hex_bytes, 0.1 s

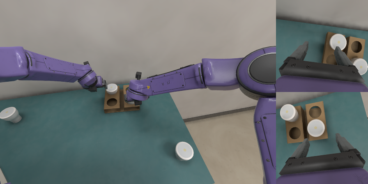R -11 514 428, -7 86 51, 99 -1 15, 88. L -236 511 511, -6 86 50, 99 -1 12, 88. Base. Camera 640, 0 73 68, 100 0 0

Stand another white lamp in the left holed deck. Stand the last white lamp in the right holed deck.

79C85D79878C8068BB0007F36ED7CC8597FF75F00B800800800
